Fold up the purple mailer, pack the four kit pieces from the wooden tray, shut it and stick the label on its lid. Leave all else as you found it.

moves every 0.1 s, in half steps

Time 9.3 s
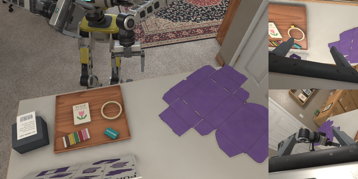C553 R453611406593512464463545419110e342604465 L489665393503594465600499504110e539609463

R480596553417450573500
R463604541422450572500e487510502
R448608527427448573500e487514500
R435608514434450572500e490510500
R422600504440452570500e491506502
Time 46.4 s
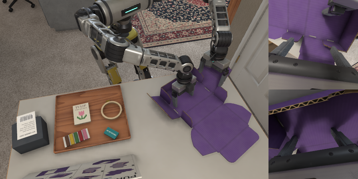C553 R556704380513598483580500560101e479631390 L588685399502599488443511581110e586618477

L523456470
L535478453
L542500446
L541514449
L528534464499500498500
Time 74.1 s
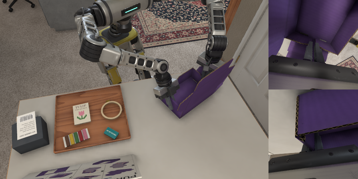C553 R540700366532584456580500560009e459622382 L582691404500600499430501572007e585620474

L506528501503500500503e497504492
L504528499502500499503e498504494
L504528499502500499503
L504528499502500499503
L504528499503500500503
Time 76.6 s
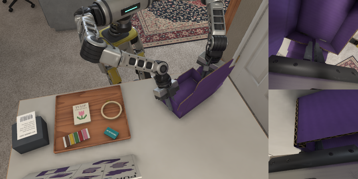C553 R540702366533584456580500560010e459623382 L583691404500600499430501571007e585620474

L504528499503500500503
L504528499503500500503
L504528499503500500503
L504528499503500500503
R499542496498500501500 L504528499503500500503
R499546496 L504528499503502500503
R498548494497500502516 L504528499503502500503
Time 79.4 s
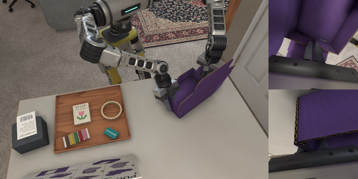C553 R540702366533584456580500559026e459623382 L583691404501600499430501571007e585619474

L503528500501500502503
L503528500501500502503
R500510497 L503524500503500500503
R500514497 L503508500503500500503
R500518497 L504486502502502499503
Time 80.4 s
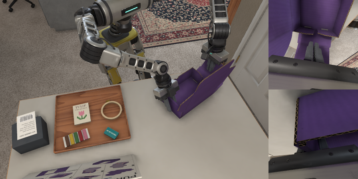C553 R540702366533584457580500560026e459623382 L587676406512599497455508589018e586612479

L535470516499568473540
L539478518498568474522
L542484519498568474500
L543488520499568473500
L541494521499568473500
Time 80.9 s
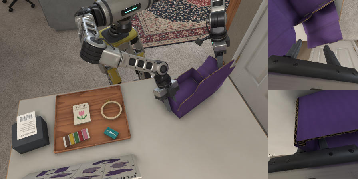C553 R540702366533584457580499560026e458623382 L597670412530594481520513597065e590607492

L541498521498568474500e525504566
L541500521498568474500e522508569
L540500520498568474500
L541504521499562476500
L552514528499542483500
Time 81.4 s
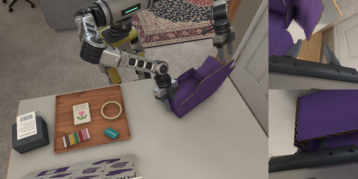C553 R540702366533584457580499560026e458623382 L608669418533585459575503566065e597611511

L557530532501520492500
L542554519500506497500e515542523
L522566503
L508548497
hold
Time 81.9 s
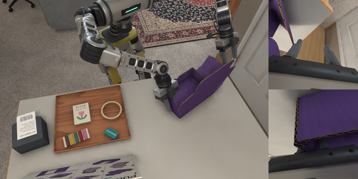C553 R540702366533584457580500560026e458623382 L617681422532584456581500559065e600619517

hold
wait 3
L502502496
hold
hold
hold
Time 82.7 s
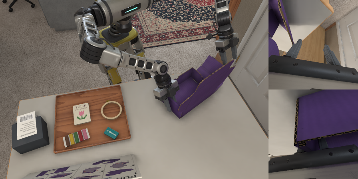C553 R540702366533584457580500560026e458623382 L617681422533584456581500559065e600619516

L494500492
L485496487
L482496483
L479494483
L468484474
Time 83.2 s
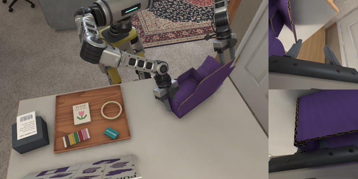C553 R540702366533584457580500560026e459623382 L612679419533584456580500559065e599618513

L456474465
L450472460
L449478459
L446486458
L446494458
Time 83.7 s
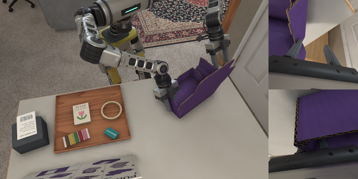C553 R540702366533584457580500560026e459623382 L598673408533584456580500559065e596614503

L446504458e480486447
L446512458
L450526460
L455540464
L467554473
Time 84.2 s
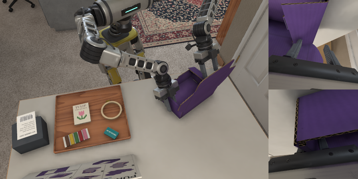C553 R540702366533584457580500560026e459623382 L585679398533583456580500560065e591613489

L478562484
L487564490
L490562493501502502481
L498558497
L507552502500500500482
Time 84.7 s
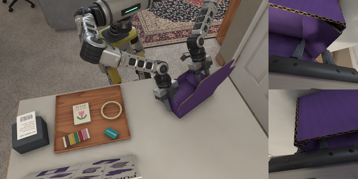C553 R540702366533584457580500560026e459623382 L583694397533583456580500559039e591621482

L511542504500500500500
L508538504501502502492
L509522506
L509514506501500502491
L511506504e501494504
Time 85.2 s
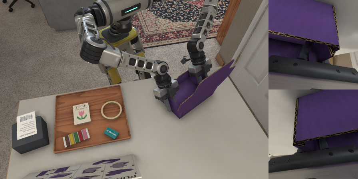C553 R540702366532584457580500560026e459623382 L584700398532584455581501559024e592624483

L511504504502500499490
L512502506
L510502503
L510500503
L510500503
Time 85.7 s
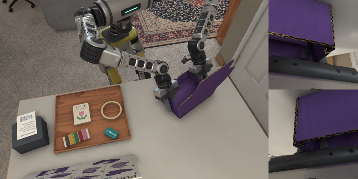C553 R540702366533584457580500560026e459623382 L585700399532584456581500559016e592623483

hold
L508500501500498500492
L508500501500498500492
L504500499500500500494
L504500499502500499495
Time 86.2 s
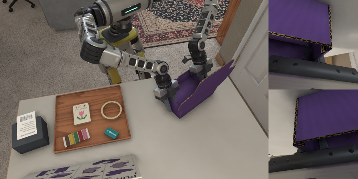C553 R540702366532584457580500560026e459623382 L586701399532584456581500559009e592624484

L504500499502500499495
hold
hold
hold
hold
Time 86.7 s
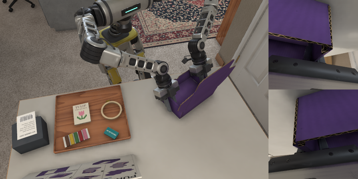C553 R540702366532584457580500559026e459623382 L586701399533584456580499559008e592623483

hold
hold
L502506499498502501508
L502514499
L503522500
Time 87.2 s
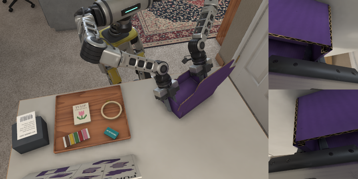C553 R540702366532584457580500559026e459623382 L586701399533584456581500559009e592624483

L503530500
L503536500
L503542500501502502508
L503546500
L503548500501502502500
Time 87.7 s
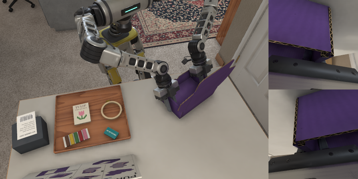C553 R540702366532584456580500559026e459623382 L586702399532584456580500560010e592625483

L503548500
L504550499500502497500
L504550499
L506552501501502494516
L506552501501502494500
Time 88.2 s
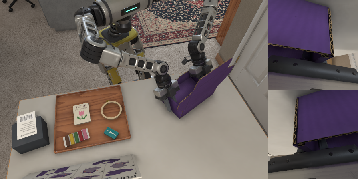C553 R540702366532584456581500559026e459624382 L586703399532585458580499559026e592625482

L507550500501502494500
L510548500500500490500
L511546502500500487500
L510546500499500488500
hold
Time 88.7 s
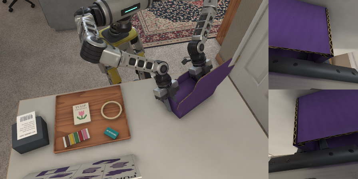C553 R540702366532584457581500559026e459624382 L586703400534585460581495559026e591624481

L506536498495500496500
L505526496492500499500
L505516496490500500500
L505508496490500500500
L504506495
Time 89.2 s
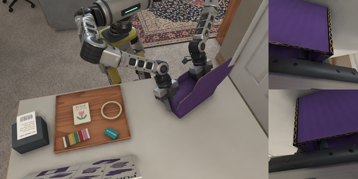C553 R540702366532584457581500559026e459623382 L586702399531585457581500559026e592625483

hold
hold
hold
R500492497 L504480499
R500468497 L504450499
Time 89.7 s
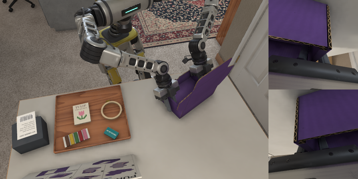C553 R540701365532584457580500559026e458623382 L586699399532584457581500559026e592624484

R502446499e489466506 L500426497497500500500
R498442501 L497424500
R500444500 L500428500
R500444500 L502430503
R500444500 L515442523504500502500e503468530
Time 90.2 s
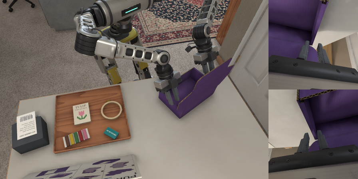C553 R540685365533584456580500560026e455615383 L586680400532584456581500559026e592615489

R493450500501500502500 L531456544509500506500
R452470499507506502500 L544476562513500510500
R403494498512510503540 L546492568517500512500
R379506496514512505540 L548500569518500514500
R378506498515512506540 L548502569518500514500
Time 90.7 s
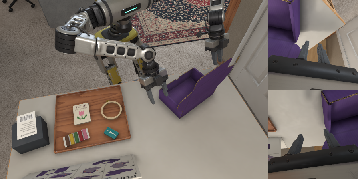C553 R520680365528588461584497554071e438611383 L598675417523592468581501559026e596613503

R377506500515512506535e392506510 L549504571517500512500
R376506499515512506500 L545502566516500511500
R376508499516512508500 L543500560513500508500e505504539
R378508498514512509500e387550523 L539500551509500506500
R375506497513514508500e391560532 L523502530
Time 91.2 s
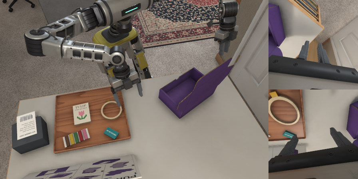C553 R487681365519594471590496544097e409618387 L610675433515596478581501559026e599616516

R375506497513514508500e400554543 L507502510
R376508499514512509500e408556550
R378506498514512509500e417568553 L500500500
R378506498513514510500
R376506499513514510500
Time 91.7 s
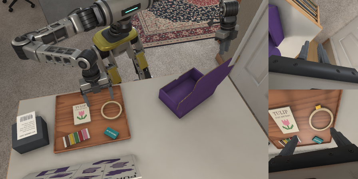C553 R455682364510598481595497532097e385634401 L610675433515596478581500559026e599616517

R380506498512514509500
R388512498512512509500
R411528495508508507500e472544546
R437542493e482536536
R466532495500502503500e490522523
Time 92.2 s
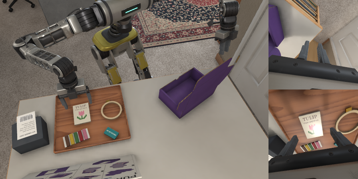C553 R431689363504599487597499525097e374647415 L610675433515596478581500559026e599616517

R488512497
R499502498
hold
hold
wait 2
L498500501
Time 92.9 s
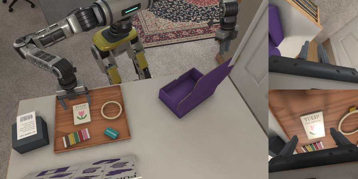C553 R431689363504599487597500525097e374648416 L610675433515596479581500559026e599616517

hold
hold
hold
R503522498
R508542497500498500500
R508550497
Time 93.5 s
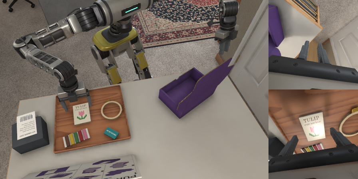C553 R432694363504599487597500526097e374648415 L610675433515596478581500559026e599616517

R505544496
R502538496
R502532496
R500520497
R500506500500500500460
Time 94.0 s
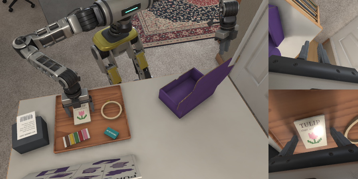C553 R432703362504599487597500526097e374646415 L610675433515596478581500559026e599616517

R500500500500500500460
R500498500500500500460
R500500500500500500490
R500500500500500500490
R500500500500500500490
R503492500500500500490
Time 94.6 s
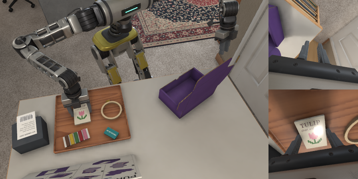C553 R432703362503599487597500526073e374646415 L610675433515596478581500559026e599616517

R519456505
R543422510500498500500
R576430517500494500500
R600458522500490500500
R612478525500490500500
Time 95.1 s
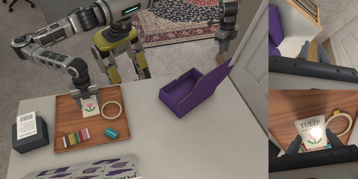C553 R447689365504599486595500530073e381639405 L610675433515596479581500559026e599616517

R616486527502490499500
R619488528502490499500
R618488526502490499500
R618488526500490497500e601448448
R616488527499490498500e606452457
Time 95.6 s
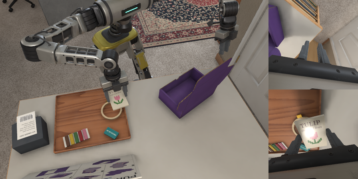C553 R479686373505599488592500538073e404624387 L610675433515596479581500559026e599616517

R615488526499490498500e610458466
R618488526502490499500
R618488526502490499500
R615488526499490498500 L500500500
R615490526499490498500
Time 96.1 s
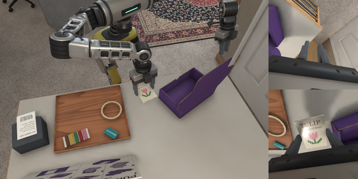C553 R510683380506599488588500547073e436616381 L610675433515596479581500559026e599616517

R617488524499490498500
R618488526499490498500e612494518
R615488526499490498500e609496528
R614488524499488498500e607504534
R613488522499490498500e604512541
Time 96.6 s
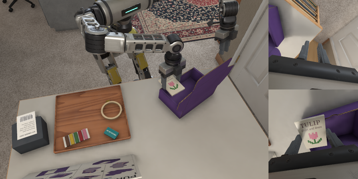C553 R541680387507599489584500555073e466615387 L610675433515596479581500559026e599616517

R611490524499492498500e600516549
R605492523499492498500e595520556
R590506519e585526556
R572516513
R541514504
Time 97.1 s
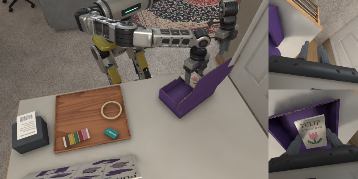C553 R567680394508599489581500559073e490622401 L610675433515596479581500559026e599616517

hold
hold
hold
hold
hold
R500500497
